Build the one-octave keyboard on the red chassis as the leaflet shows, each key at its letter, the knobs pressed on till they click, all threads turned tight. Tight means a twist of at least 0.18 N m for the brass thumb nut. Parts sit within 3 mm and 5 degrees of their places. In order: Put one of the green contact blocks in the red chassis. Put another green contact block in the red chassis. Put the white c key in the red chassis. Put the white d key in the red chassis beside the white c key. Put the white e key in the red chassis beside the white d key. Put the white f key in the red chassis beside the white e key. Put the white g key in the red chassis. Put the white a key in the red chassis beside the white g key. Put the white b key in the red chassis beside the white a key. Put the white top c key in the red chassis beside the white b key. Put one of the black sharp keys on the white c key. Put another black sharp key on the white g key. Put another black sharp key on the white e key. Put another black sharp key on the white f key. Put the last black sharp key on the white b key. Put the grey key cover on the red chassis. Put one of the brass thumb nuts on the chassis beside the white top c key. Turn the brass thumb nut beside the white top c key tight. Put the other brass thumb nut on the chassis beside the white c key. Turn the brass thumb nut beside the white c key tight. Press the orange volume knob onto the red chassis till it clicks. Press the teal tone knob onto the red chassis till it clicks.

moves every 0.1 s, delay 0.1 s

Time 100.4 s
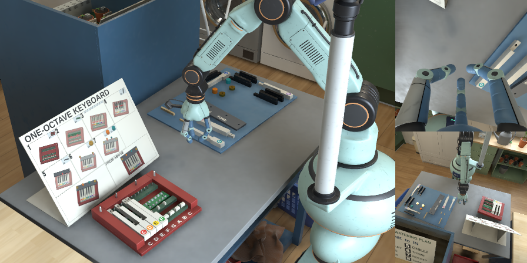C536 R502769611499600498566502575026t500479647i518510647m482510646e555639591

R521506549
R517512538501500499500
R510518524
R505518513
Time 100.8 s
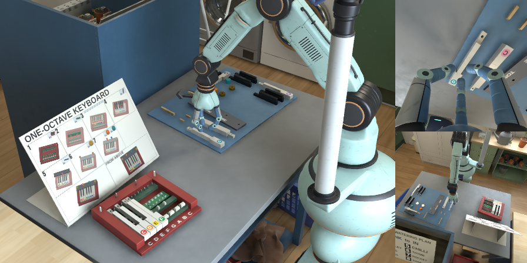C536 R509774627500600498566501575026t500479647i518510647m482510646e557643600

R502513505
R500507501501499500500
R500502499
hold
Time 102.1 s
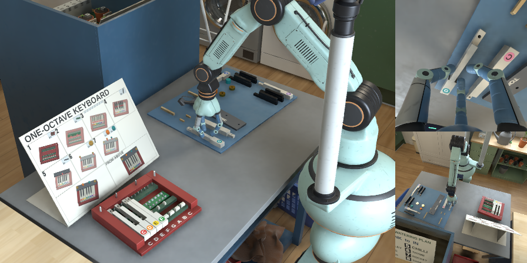C536 R509780628500600499566500575026t500479647i518510647m482510646e554647602

hold
Rt500505500i496498500m504498500
Rt500505500i495498500m504498500
Rt500505500i495498500m504498500
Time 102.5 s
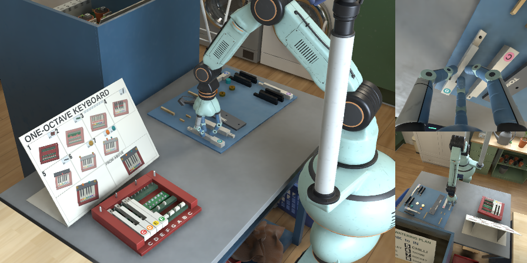C536 R509780628500600499566500575016t500484647i514508647m486508647e554647602

Rt500500499i495497500m504497500
Ri495496500m504497500
R501501500t500499499i495496499m505497499
Ri495496499m505497500
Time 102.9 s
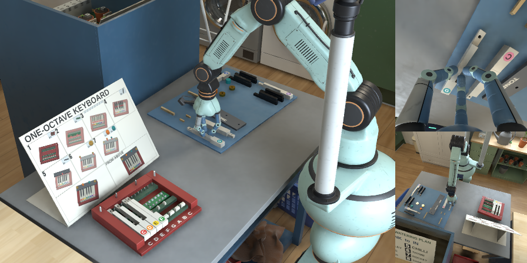C536 R510780628500600499566500575009t500484646i509506647m490506647e554646602

Ri495496499m505497500
Rm504497500
Rt500503499i496497497m504497497
Rt500506498i492495495m507496495
R500498500
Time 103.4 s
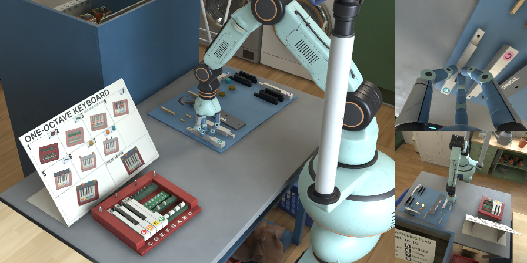C536 R510780628500600499566500575005t500483647i506504647m493504647e554646602

R500493500t500507497i491495495m508495495
R500487500t500506498i490495495m509496495
R500483500t500507497i490495494m510495494
R500485500i489494493m511495494
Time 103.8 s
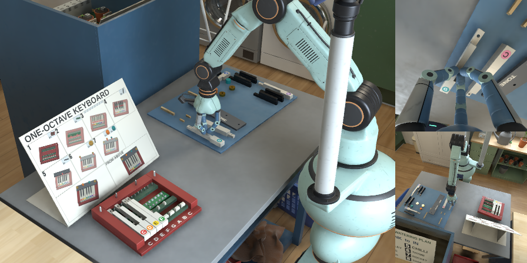C536 R510776629500600499566500575002t500486646i505502647m494503646e557643601

R500490500t500508496i488493492m512494493
R499495500t500509495i487493491m513493492
Rt500510495i486492490m514493491
Rt500511494i485492489m515492490
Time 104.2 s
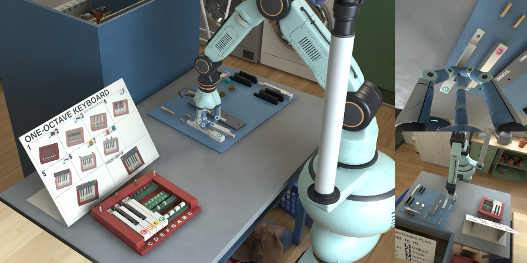C536 R509772629500600499566500575001t500486646i505502646m494503646e558642600

Rt500512494i484491489m516492489
R500499499
R499497497
R497493492
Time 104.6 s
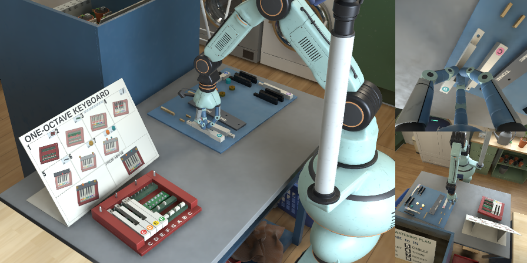C536 R509772628500600499566500575001t500486646i505502646m494502646e558641600

R492486479
R486481466
R480479454
R478483447
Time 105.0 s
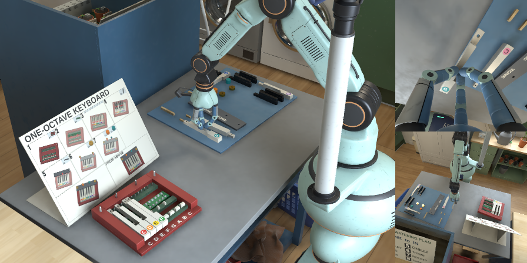C536 R505765617500600500566500575001t500486646i505502646m494502646e558637591

R477489444499501500500
R477496444
R477499446
R476500445498500500500
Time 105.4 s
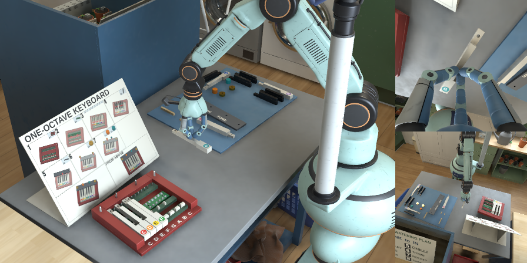C536 R495761593500600500566500575001t500486646i505502646m494502646e554636579

R477500445
R477500445
R477500445499501500500
R476500444
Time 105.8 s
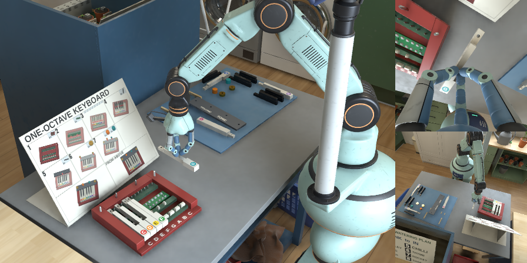C536 R485761570501600498567501575001t500486646i505502646m494502646e548640568

R476500444
R477500445498500501500
R479503448
R481508455
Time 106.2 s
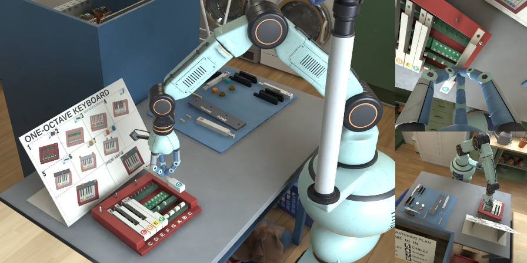C536 R475761545501600497567502574001t500486646i505502646m494502646e543647557

R486515468
R492519481499501500500
R497516492
R499509498
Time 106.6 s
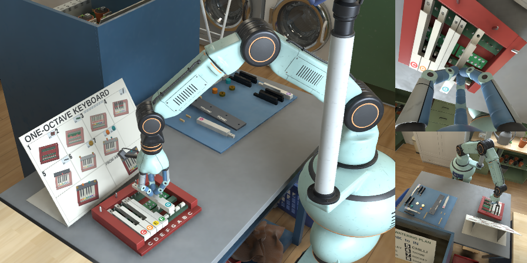C536 R470768533501600497568502573001t500486646i505502646m494502646e538654551

R500504500
hold
hold
hold
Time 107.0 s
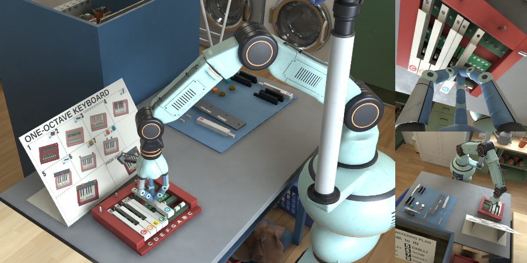C536 R470770533501600496568502573001t500486646i505502646m494502646e537654551

R500501501499499501500
R500503501499498502500
R500503500500499502500
R500503500
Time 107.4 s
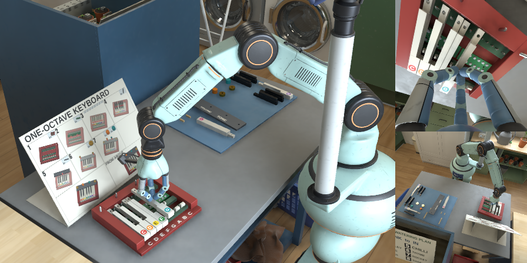C536 R469771533499600496567504575001t500486646i505502646m494502646e538654552

R500505500
R500507500
R500507500
R500507500
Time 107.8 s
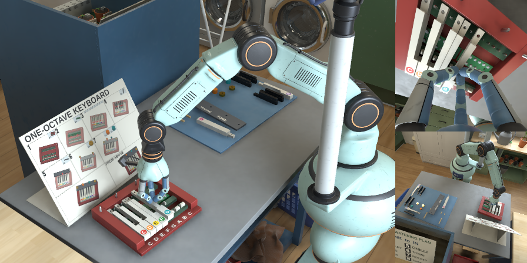C536 R469773533499600496567504574001t500486646i505502646m494502646e537655551

R500506500
R500504500
hold
hold
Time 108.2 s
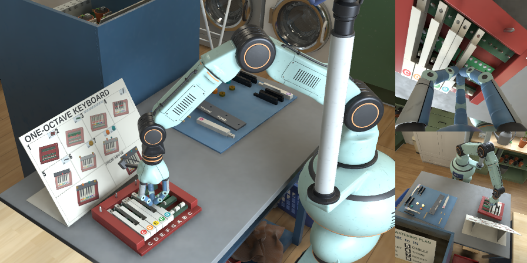C536 R469775533498600496567504574001t500486646i505502646m494502646e536656551

hold
Rt500510495i486493491m514493491
Rt500505497i496498495m505498495
Rt500499500i506504500m495504500
Rt500497501i510506501m491506501
Rt500496501
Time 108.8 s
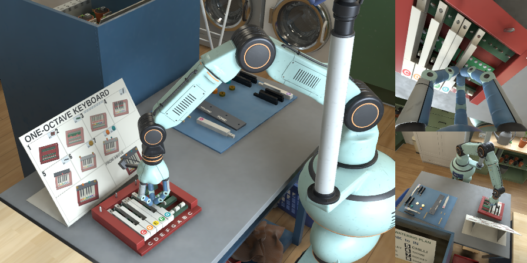C536 R469775533498600496567504574008t500486646i509505646m490505646e536656551

hold
Rt500499500
hold
R500498500
R500493500
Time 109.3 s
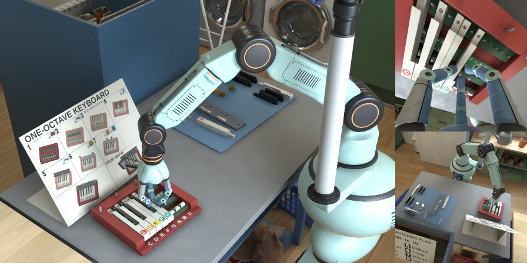C536 R469775533498600496567504574018t500483647i515508647m485508647e536656551

R500489500
R500488500
R500491500
hold
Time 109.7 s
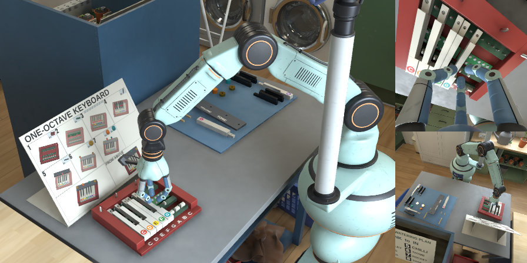C536 R469770533498600496567504574018t500483647i515508647m485508647e538654552

hold
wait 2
B500499501
B501498502
B501496502
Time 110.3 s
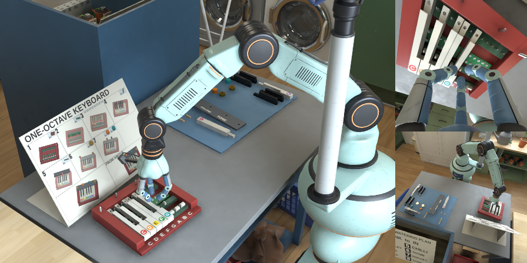C536 R470770533499600496566504575018t500483647i515508647m485508647e538654552

B501495503
B501495504
B501494505
B501493505
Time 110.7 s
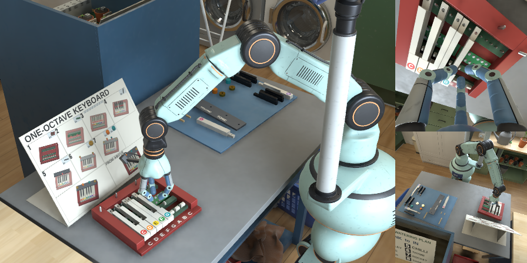C536 R471770533498600496566504575018t500483647i515508647m485508647e540654553

B501492506
B502492506
B502491507
B502490507
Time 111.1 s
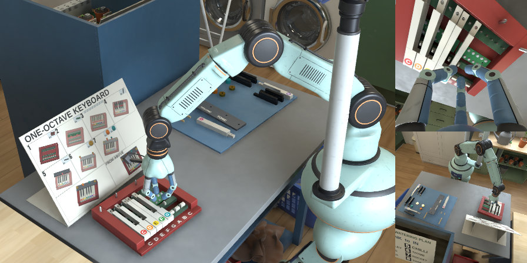C536 R474770534499600496564504576018t500483647i515508647m485508647e542654555

B502490507
B502490508
B502490508
B502489508
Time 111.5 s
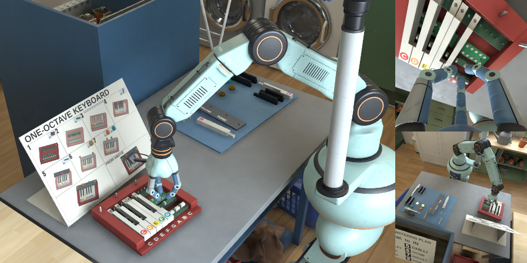C536 R477770534499600496563504578018t500483647i515508647m485508647e545654557

B502489508
B502490508
B502491507
B502491507
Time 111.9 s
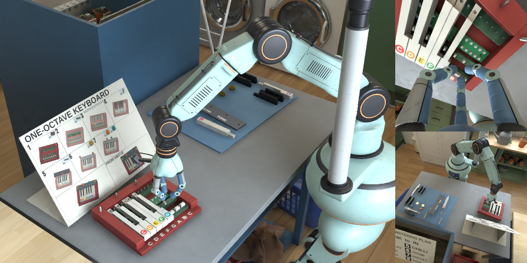C536 R480770535499600496561504579018t500483647i515508647m485508647e547654559

B502491507
B502491506
B502492506
B501493505
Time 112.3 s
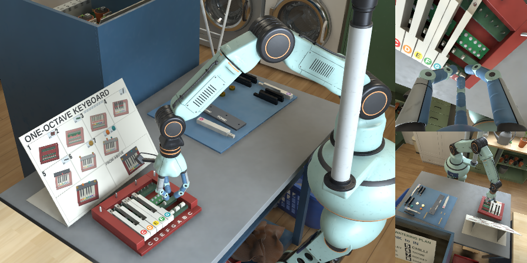C536 R483770536499600496559504581018t500483647i515508647m485508647e549654561

B501494504
B501495504
B501496503
B501497502
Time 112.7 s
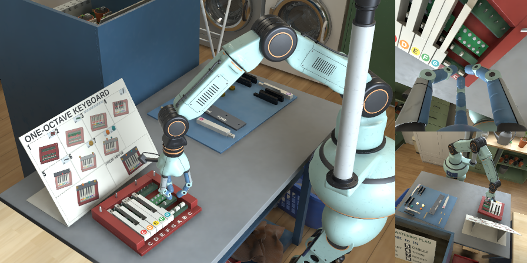C536 R485770536499600496558504581018t500483647i515508647m485508647e551654562

hold
B500499501
B501495504
B502487510
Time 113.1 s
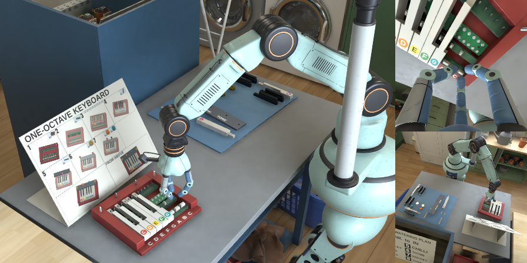C536 R485770536499600496558504582018t500483647i515508647m485508647e551654562

B504481515
B504479515
B503484511
hold
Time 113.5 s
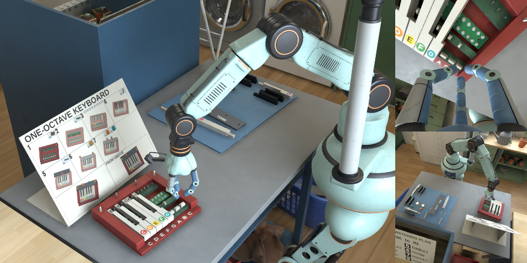C536 R491770538499600495554504584018t500483647i515508647m485508647e556654567

hold
hold
hold
hold
